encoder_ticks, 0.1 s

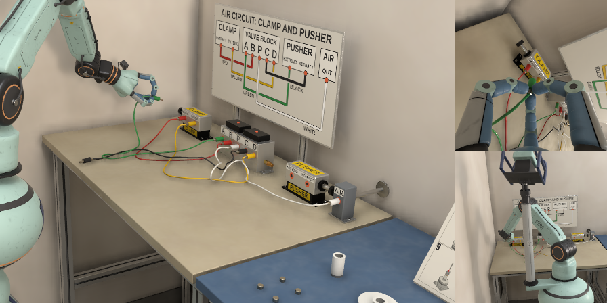R joints -44 41 97 76 -47 17, 571 350 130, 85 -9 -51, 15 -90 41, 9, tips 0 -13 131, 9 5 132, -11 5 132. Torso joints 278. Base. Camera -341 -1431 671, 53 78 -34, 83 -55 4
1543,2514,3151,2913,1518,2242,9,0,-13,131,9,5,132,-11,5,132,278,0,0,2048

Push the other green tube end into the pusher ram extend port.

1529,2538,3132,2978,1417,2254,0,0,-9,129,5,3,129,-6,1,127,278,0,0,2048
